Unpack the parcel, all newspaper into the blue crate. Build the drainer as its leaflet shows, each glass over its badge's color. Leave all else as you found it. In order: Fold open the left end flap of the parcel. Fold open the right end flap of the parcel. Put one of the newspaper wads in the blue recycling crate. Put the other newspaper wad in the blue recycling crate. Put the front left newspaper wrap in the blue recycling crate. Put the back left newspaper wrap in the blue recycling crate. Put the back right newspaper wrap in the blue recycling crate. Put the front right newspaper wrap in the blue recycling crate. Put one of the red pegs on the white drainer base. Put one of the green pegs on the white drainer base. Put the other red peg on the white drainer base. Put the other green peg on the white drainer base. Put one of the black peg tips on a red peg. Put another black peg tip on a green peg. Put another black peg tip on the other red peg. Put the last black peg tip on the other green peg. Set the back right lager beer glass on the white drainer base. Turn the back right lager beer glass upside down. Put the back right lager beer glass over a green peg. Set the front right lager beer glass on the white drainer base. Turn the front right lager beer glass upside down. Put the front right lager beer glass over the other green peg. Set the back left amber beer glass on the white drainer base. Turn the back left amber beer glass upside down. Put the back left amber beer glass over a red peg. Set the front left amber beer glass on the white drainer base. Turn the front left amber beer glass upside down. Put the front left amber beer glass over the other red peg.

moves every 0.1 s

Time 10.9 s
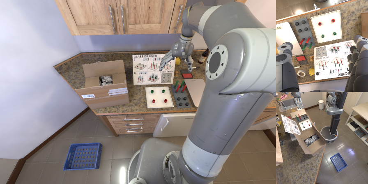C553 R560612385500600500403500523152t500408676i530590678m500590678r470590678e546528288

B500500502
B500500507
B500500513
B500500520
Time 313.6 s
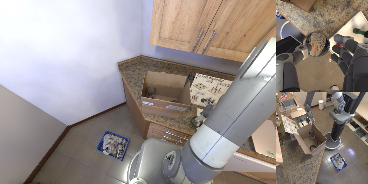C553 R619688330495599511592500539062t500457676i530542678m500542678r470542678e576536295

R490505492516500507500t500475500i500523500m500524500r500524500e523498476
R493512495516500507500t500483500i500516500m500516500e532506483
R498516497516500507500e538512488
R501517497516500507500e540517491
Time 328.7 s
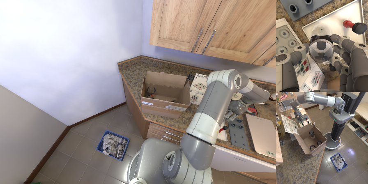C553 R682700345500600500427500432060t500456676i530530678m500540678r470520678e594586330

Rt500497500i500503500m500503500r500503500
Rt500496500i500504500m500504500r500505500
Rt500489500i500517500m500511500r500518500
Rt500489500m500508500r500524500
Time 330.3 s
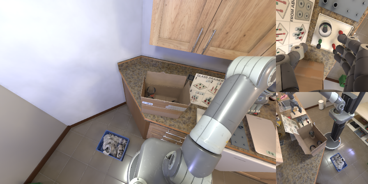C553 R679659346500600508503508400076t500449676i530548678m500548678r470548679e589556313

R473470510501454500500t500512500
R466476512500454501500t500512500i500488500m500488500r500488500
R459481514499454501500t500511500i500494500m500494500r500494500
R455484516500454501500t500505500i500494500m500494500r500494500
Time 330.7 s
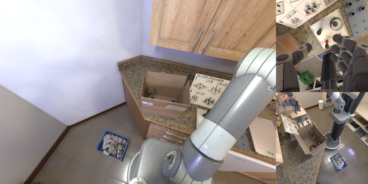C553 R664647351495600507568509427050t500462676i530535678m500536679r470535679e583546305

R453487517500455501500t500505500i500496500m500495500r500495500
R452489517499454501500t500503499i500497499m500497499r500496499
R452492517499454501500t500503500i500498500m500498500
R451494518500454501500i500499500
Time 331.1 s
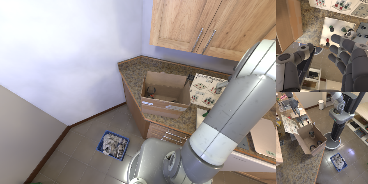C553 R643642358491600501599509489041t500466676i530531678m500531678r470530678e575539300

R451495518500455501500t500501500
R451496517499455500500
R451499516499454500500
R450500515500454501500
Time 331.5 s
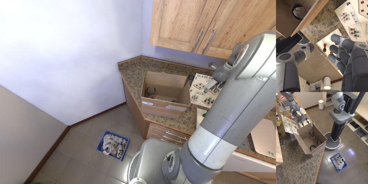C553 R621641365493600495582508557040t500467676i530531678m500531678r470530678e568535297

R450500513500455501500
R449501511499454500500
R449502510499454500500
R449503508500454500500
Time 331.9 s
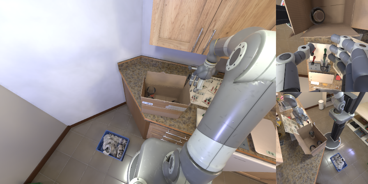C553 R598641370498600491525509597040t500467676i530531678m500531678r470530678e562532294

R451505506500455501500
R457511504500455501500
R465518503500457500500
R473525503500472500500
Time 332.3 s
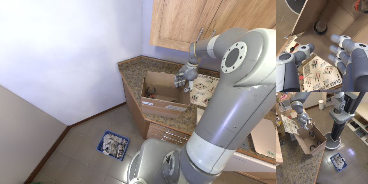C553 R579646372504600492457509590040t500467676i530531678m500531678r470530678e558531293

R481532501500490500500
R489540499
R496546498
R501550497
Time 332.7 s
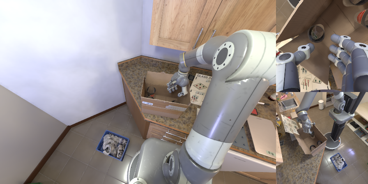C553 R574664372505600492449510585040t500467676i530531678m500531678r470530678e558535300

R502549496
R502531497
R501510499
hold
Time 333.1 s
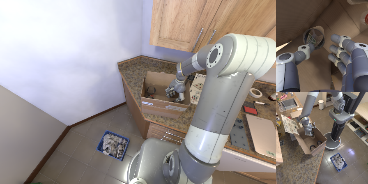C553 R574677371505600492449510586040t500467676i530531678m500531678r470530678e560539307

R500499499
R500502500
R501513501500497500500
R501524502500493500500t500503500i500496500m500496500r500497500
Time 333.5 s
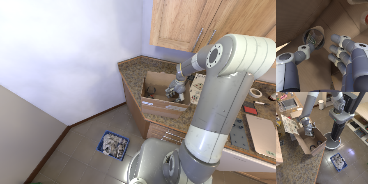C553 R574680371505600492448509585040t500467676i530531678m500531678r470530678e560540308

R501529503500493500500t500505500i500495500m500494500r500496500
R501528502500494500500i500495500r500496500
R500524500t500505500i500495500m500495500r500496500
R500521500t500501500i500499500m500499500r500500501
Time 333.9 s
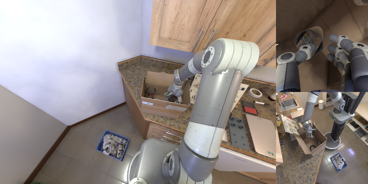C553 R574692372506600492441510580030t500472676i530525678m500525678r470526678e562546315

R500521500t500505499i500497499m500496499r500498500
R500520500t500501500i500499500m500499500r500499500
R500513500t500505499i500497499m500497499r500497499
Rt500501500i500500501m500499500r500499500
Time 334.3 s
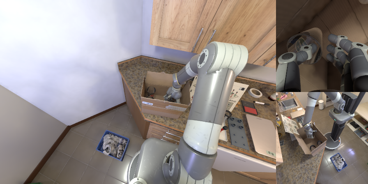C553 R574700372506600492441510580025t500475675i530523678m500523678r470525678e563551320

Rt500503499i500499499m500498499r500498499
Rt500502500i500498500m500497500r500498500
Rt500503500i500495500m500496500r500496500
Rt500503501i500497501
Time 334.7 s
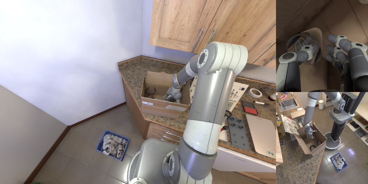C553 R574700372506600493441509580019t500477675i530521678m500520678r470522678e563551320

Rt500503501i500496501m500496501r500496501
Rt500504500i500495500m500496500r500496500
Rt500505500i500494500m500495500r500496500
Rt500505500i500494500m500494500r500495500
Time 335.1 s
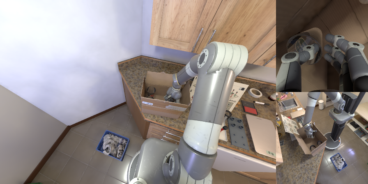C553 R574700372506600493441509580011t500481676i530516678m500515678r470518678e563551320

Rt500504500i500494500m500495500r500495500
Rt500504500i500494500m500495500r500495500
Rt500505500i500494500m500495500r500495500
Rm500496500r500495500
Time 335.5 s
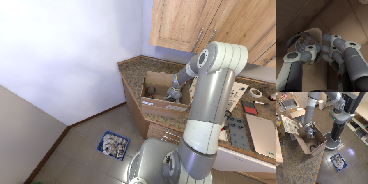C553 R574700372506600493441509580001t500486676i530509679m500510678r470512678e563551320

Rt500499500m500499500r500495500
Rt500503499i500498499m500497499r500499500
Rt500510495i500495497m500493497r500497498
Rt500517492i500492496m500490496r500494497
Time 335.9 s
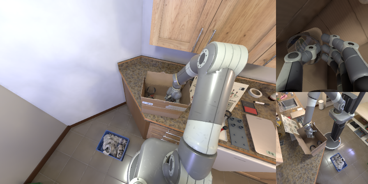C553 R574700372506600493441509580000t500487676i530505678m500509679r470508678e563551320

Rt500518491i500492496m500489495r500493496
Ri500494497m500487494
Ri500496498m500486494
hold
hold
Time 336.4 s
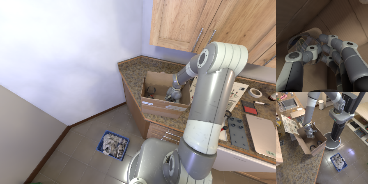C553 R574700372506600493441509580000t500490675i530501675m500510679r470503674e563551320

R500486500
R500472500
R499462501499500500500
R499456501498500499500
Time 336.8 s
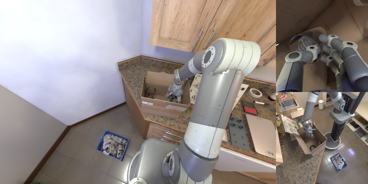C553 R574688372505600492441510580000t500489675i530500675m500511679r470502674e562545314

R498451503497500498500
R497448504496500497500
R498446504495500497500i500497499m500484494r500499500
R498445504495500497500
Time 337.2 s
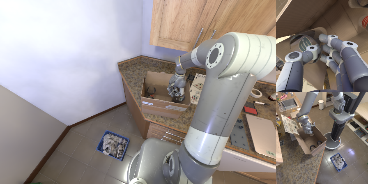C553 R573665373509599488441515579000t500489675i530501675m500511679r470502674e558538305

R498446504495500497500
R498446504495500497500
R497446504495500497500
R497446504495500497500
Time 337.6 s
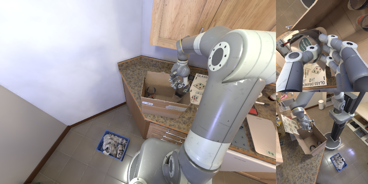C553 R572641375513597482441522578000t500489675i530501675m500511679r470502675e554533298

R499447503495500496500
R502451500496502496500
R510461494496510498500
R519471486497519499500
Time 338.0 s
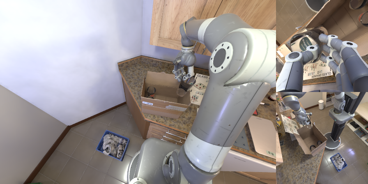C553 R575622373514596476451528582000t500489675i530501676m500511679r470502675e553531295

R531484478498529499500
R538492471498537500500
R541497467498540500500
R542498466499541500500
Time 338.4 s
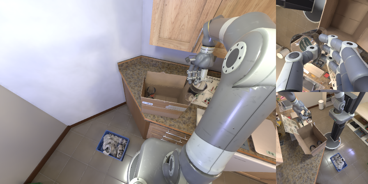C553 R591619360499596471502529596000t500489675i530501676m500511679r470502675e557530291

R542499465499541500500
R542499465499540500500t500515493m500483493
R542499465499539500500
R542500465499539500500
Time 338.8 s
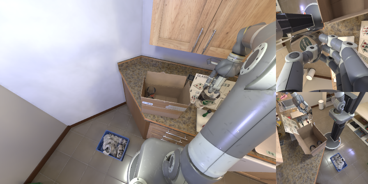C553 R609619345482596477558530576000t500489675i530500676m500511679r470502675e563529286

R539502467499540500500
R535507470500538500500
R527517476500527500500
R518528484499515500500
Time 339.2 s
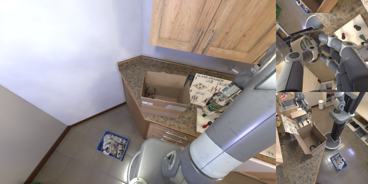C553 R623625333473595488587530540000t500489675i530500676m500511679r470502675e568529283

R509540492499506500500
R503547498500501499500
R500551500
R499551500
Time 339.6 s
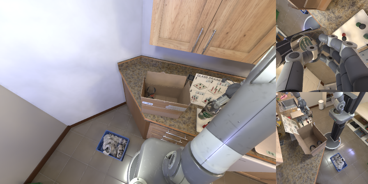C553 R625647332473595488588530537000t500489675i530500676m500511679r470502675e573532289

R500552500
R500552501
R499552501
R499552500
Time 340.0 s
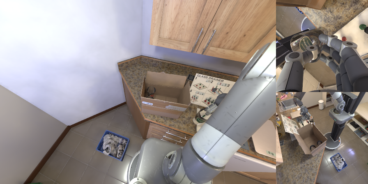C553 R625671332473595488588530537000t500489675i530500675m500511679r470502675e579540298

R499552500e515523523
R500551500e515524522
R499547501e516524519
R499541500e515521515
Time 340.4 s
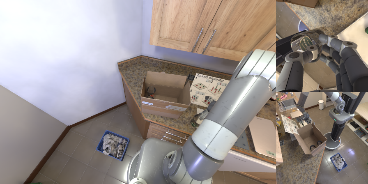C553 R625693332472595488588530537000t500489675i530500675m500511679r470502675e587550308

R500530500e511517511
R500519500e508511507
R499508501e504505503
R499502500e501501500
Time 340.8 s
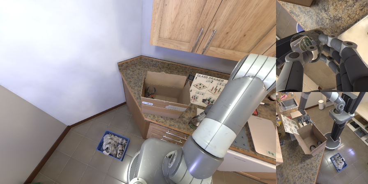C553 R625701332473596488588529537000t500489675i530500675m500511679r470502675e590556312

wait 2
Rt500512495i500498500m500487495
R500500500t500504498i500499500m500495498
Rt500499500i500501500m500501500r500501500
Rt500498500i500502500m500502500r500503500
